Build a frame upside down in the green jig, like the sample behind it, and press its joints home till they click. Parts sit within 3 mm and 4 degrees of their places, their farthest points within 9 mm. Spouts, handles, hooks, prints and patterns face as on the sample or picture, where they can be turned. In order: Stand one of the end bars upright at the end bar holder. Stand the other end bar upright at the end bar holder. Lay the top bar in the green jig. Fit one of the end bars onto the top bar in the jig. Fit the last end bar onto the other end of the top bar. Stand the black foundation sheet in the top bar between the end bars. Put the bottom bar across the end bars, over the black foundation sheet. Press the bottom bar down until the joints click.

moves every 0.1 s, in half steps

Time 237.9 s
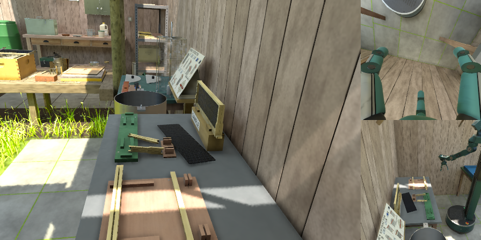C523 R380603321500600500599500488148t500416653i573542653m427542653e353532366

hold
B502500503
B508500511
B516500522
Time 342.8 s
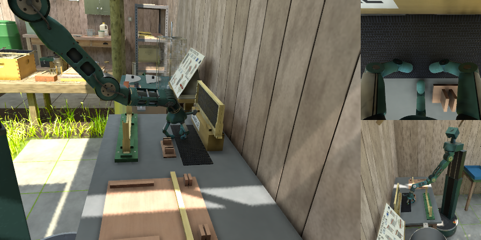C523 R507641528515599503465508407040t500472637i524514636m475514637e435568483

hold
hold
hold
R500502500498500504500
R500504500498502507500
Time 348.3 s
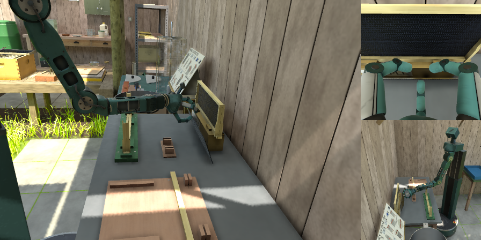C523 R525609531589544514491545411040t500471637i524514636m475514637e415580476

hold
R500500500
hold
hold
R500502500
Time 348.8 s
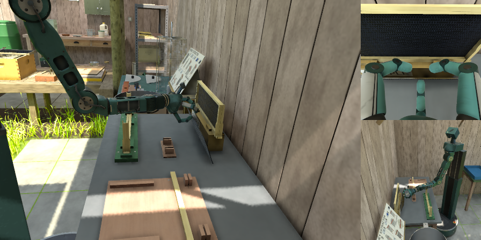C523 R525609531589544514492545411040t500471637i524514636m475514637e415580476

R502506499498502504500
R503512497499500511500
R505516496498500517500
R505520491496500524500
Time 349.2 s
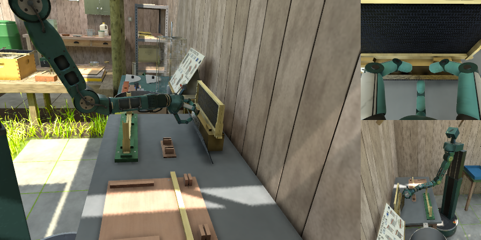C523 R525612530584553513487542410040t500471637i524514636m475514637e417579476

R507520489496500527500
R509520485496500529500
R509522482495500532500
R509522480495500532500m500500499
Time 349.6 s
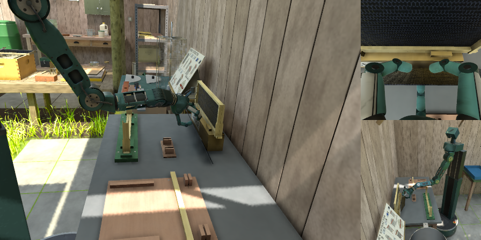C523 R527617527570570511479535409040t500471637i524514636m476514637e422577477

R509520477495502532500
R509518477495502532500
R509518477496500529500
R507514484497500521500
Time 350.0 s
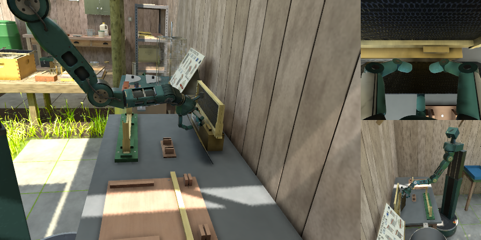C523 R528621521553584508471527408040t500471637i524514636m475514636e430573477

R504508489499500514500m500500501
hold
R502500499
hold
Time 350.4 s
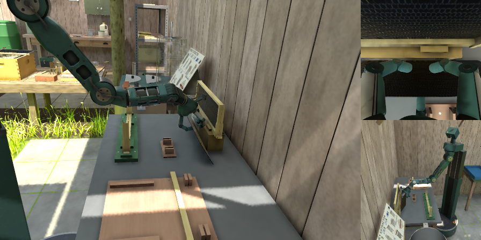C523 R529622521549587508470525408041t500471637i524514636m475514637e433571477

hold
R500500500
hold
Rm501499499
hold
Rt500503500i498499501m503498500
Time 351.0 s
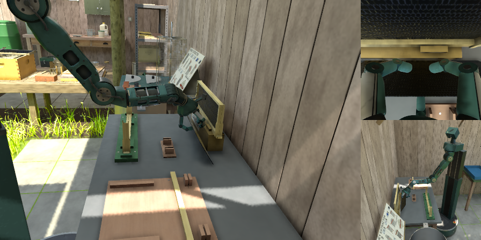C523 R529622521550587508470525408040t500471637i524514636m475514636e433571477

R498502501t500509500i493496501m508496500
R497502500t500512500i490494500m510494500
R496502498t500502498i496498497m504498497
R496502498t500504494i491495491m509495491
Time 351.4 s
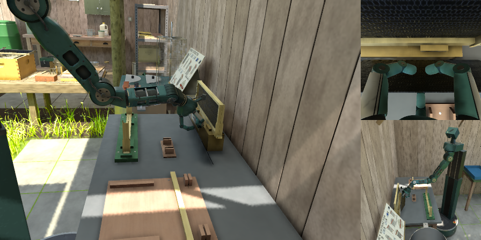C523 R528622520550587508470525408023t500480636i517510635m483510635e432572477

R497502500t500514489i481489484m520489483
R497502500t500517490i480489485m520488485
R496502501t500511495i487493492m513492492
R494504499t500506499i489493494m514492493
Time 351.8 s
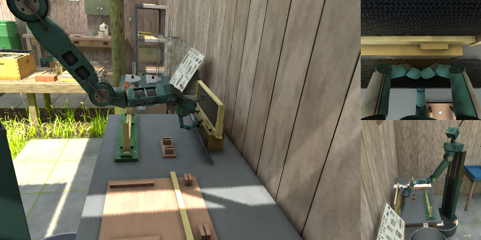C523 R527622520550586508470525408004t500490630i508505630m490506630e432572477

Rt500502501i493496497m510494496
R500504500498500501500t500500501i496498498m507496497
R503506500t500497502i499499499m504498499
Rt500496502i501501501m501499500
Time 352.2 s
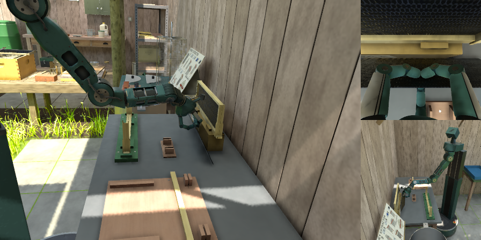C523 R527622520549587507470525408005t500489632i508505631m490506632e431572477

hold
Rt500503498i494497496m508495495
Rt500510493i487492489m514492488
Rt500510493i486492488m515491488
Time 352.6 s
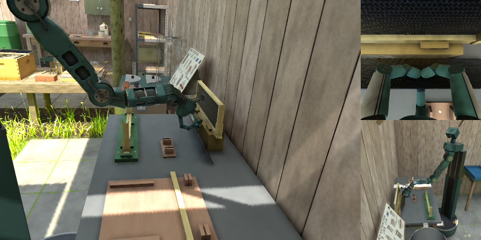C523 R527623520549587507470525408004t500490631i508505632m490506632e431572477

hold
hold
R500498500500500503500m515491487
R497494500499500506500
R494486499499500508500
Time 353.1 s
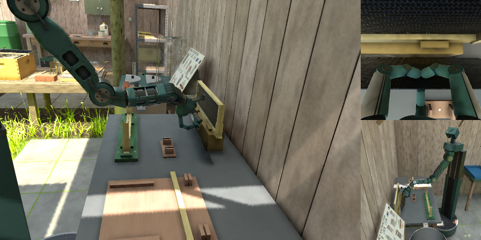C523 R526622520547588507470523408003t500491631i508505632m490506632e432572477

R489480499499500511500
R489480499499500511500
R490486498499500508500
hold
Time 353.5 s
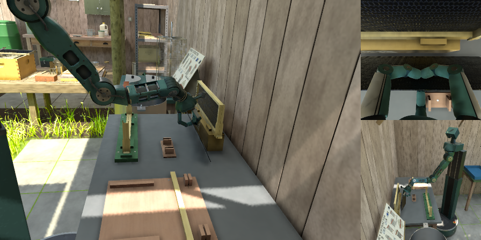C523 R524619520540591506468520407002t500492631i507504631m489506633e433571477

hold
hold
R500494500
R500480500e501482502
R500466500e501464502
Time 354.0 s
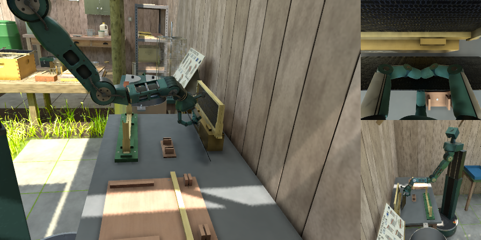C523 R524617520540591506468520407002t500492631i507504631m489506633e433570477

R500458500e501456502
R500464500e501462502
R500476500e501474502
hold
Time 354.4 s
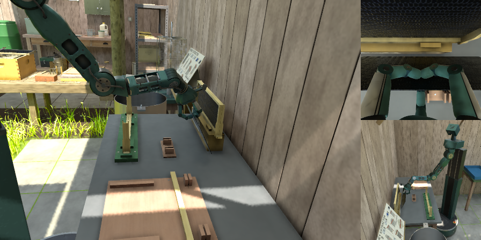C523 R524610520540591506468520407002t500492631i507504631m489506633e433562477

hold
hold
hold
R490490500500500503500
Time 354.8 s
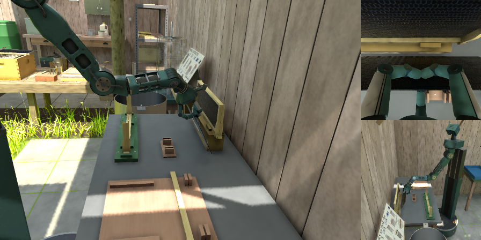C523 R524610520540591506468520407002t500492631i507504631m489506633e433562477

R477482503498500504500
R459470507498500507500
R444458510496502511500
R428450513496502514500
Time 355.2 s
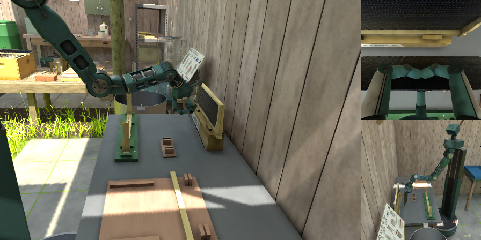C523 R516604521535593505467517407002t500492631i507504631m489506633e429564478

R419444515497500515500
R413444514497500518500
R412446516497500518500
R410448517497500518500
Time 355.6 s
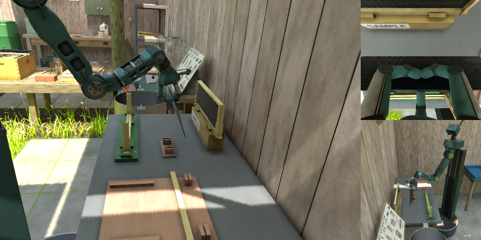C523 R497592524525597503465511407002t500492630i507504631m489506633e424567479

R407450517494500518500
R407454517494500518500
R405458516497500518500
R403462518497500518500t500505496
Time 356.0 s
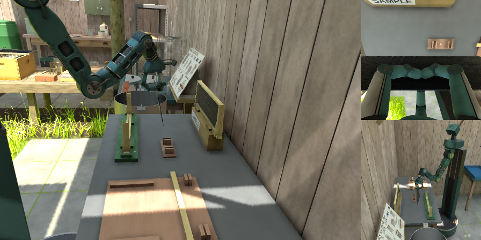C523 R480583527514599500464505407002t500492630i507504631m489506633e420567482

R402466519495500519500
R402470519495500519500
R405474516496500517500
R416486515497500515500
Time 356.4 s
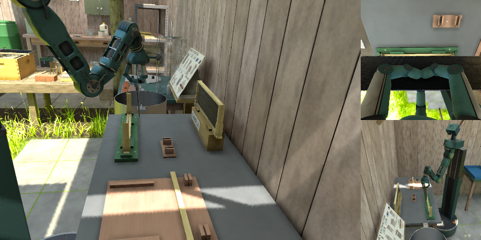C523 R456576531501600497464497407002t500492630i507504631m489506633e417567487

R434500511497500513500
R457512507498500510500
R478518505
R491518502
